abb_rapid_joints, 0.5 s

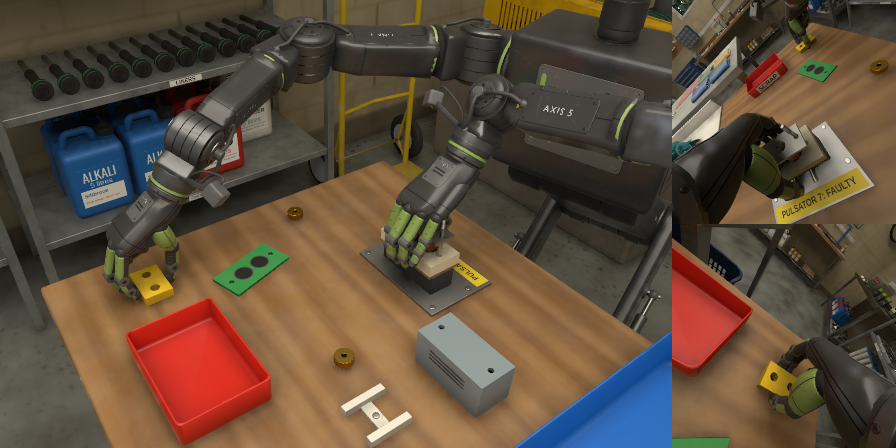R joints 99 40 -108 57 -100 52 -141, 687 -361 817, 1 0 -100, 97 -25 1, 37, tips 15 19 124, 24 71 125, 6 71 126, -10 42 56, -22 41 51. L joints 110 7 -98 111 70 -79 95, 399 -90 862, -1 0 -100, -97 24 1, 77, tips 15 -1 124, 21 -92 125, 4 -93 125, -12 -93 122, -27 -94 107. Torso joints 248. Base. Camera 1013 278 1416, -61 -52 -60, -65 76 0
T_ROB_R: MoveAbsJ [99.1,39.8,-108.4,57.3,-100.0,52.2,-140.8], vmax, fine, tool0;
T_ROB_R: g_MoveTo 37.1;
T_ROB_R: Set_thumb [15.2,18.7,124.4];
T_ROB_R: Set_index [23.7,70.8,125.2];
T_ROB_R: Set_middle [6.4,70.9,125.5];
T_ROB_R: Set_ring [-10.0,41.9,56.2];
T_ROB_R: Set_little [-21.8,41.1,51.0];
T_ROB_L: MoveAbsJ [109.7,6.8,-97.7,111.0,69.5,-78.7,94.7], vmax, fine, tool0;
T_ROB_L: g_MoveTo 76.8;
T_ROB_L: Set_thumb [14.8,-0.8,124.5];
T_ROB_L: Set_index [21.1,-92.5,125.3];
T_ROB_L: Set_middle [4.1,-92.7,125.2];
T_ROB_L: Set_ring [-12.2,-92.8,121.6];
T_ROB_L: Set_little [-27.4,-94.0,107.4];
Set_torso [247.8];
Set_base [0.0,0.0,0.0];

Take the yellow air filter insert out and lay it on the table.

T_ROB_R: MoveAbsJ [99.2,39.8,-108.4,57.1,-99.9,52.2,-140.9], vmax, fine, tool0;
T_ROB_R: g_MoveTo 35.5;
T_ROB_R: Set_thumb [15.0,17.6,124.5];
T_ROB_R: Set_index [23.6,71.9,125.3];
T_ROB_R: Set_middle [6.4,71.8,125.5];
T_ROB_R: Set_ring [-10.0,41.7,55.7];
T_ROB_R: Set_little [-22.1,40.8,50.8];
T_ROB_L: MoveAbsJ [109.8,6.9,-97.6,111.0,69.7,-78.8,94.5], vmax, fine, tool0;
T_ROB_L: g_MoveTo 67.0;
T_ROB_L: Set_thumb [14.8,-4.8,124.5];
T_ROB_L: Set_index [21.1,-87.5,125.3];
T_ROB_L: Set_middle [4.1,-87.7,125.2];
T_ROB_L: Set_ring [-12.2,-87.8,121.6];
T_ROB_L: Set_little [-27.4,-89.0,109.4];
Set_base [0.0,0.1,0.0];
